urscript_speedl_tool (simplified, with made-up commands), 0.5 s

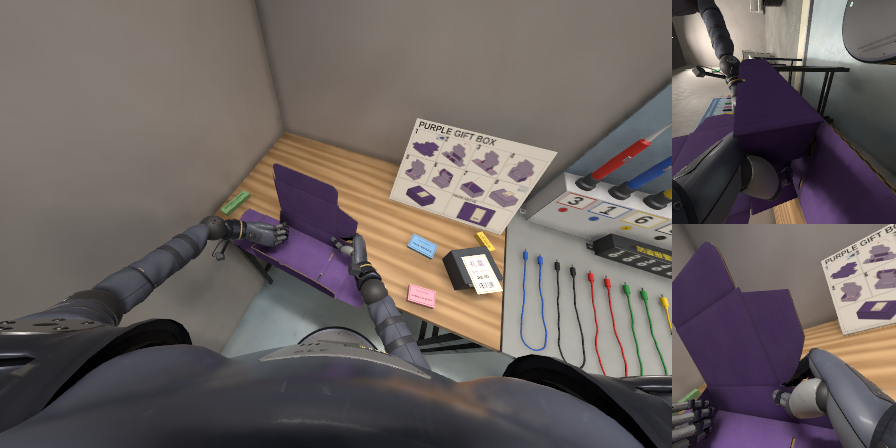R -2 661 343, -75 43 50, 47 -19 86, 0, tips 19 43 124, 22 56 127, 5 53 126, -12 51 121, -27 48 109. L -198 704 392, 39 66 64, -86 1 51, 2, tips 16 -42 122, 20 -60 124, 4 -58 124, -12 -57 122, -28 -58 110. Base. Head 5 59. Camera 722, 0 85 52, 100 0 0

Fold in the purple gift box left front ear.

right: speedl(in_tool([-0.001, 0.001, -0.002, 0.00, 0.00, 0.00]), a=5)
right: rq_move(237)
right: set_thumb([0.008, -0.034, 0.009])
right: set_index([0.004, 0.038, 0.009])
right: set_middle([0.000, 0.017, 0.003])
right: set_ring([0.000, 0.011, 0.001])
right: set_little([-0.002, 0.012, 0.000])
left: speedl(in_tool([0.000, 0.000, 0.001, 0.00, 0.00, 0.00]), a=5)
left: rq_move(255)
left: set_thumb([0.000, 0.000, 0.000])
left: set_index([0.000, 0.000, 0.000])
left: set_middle([0.000, 0.000, 0.000])
left: set_ring([0.000, 0.000, 0.000])
left: set_little([0.000, 0.000, 0.000])
set_base([0.000, 0.000, 0.000])
set_head([0.00, 0.00])
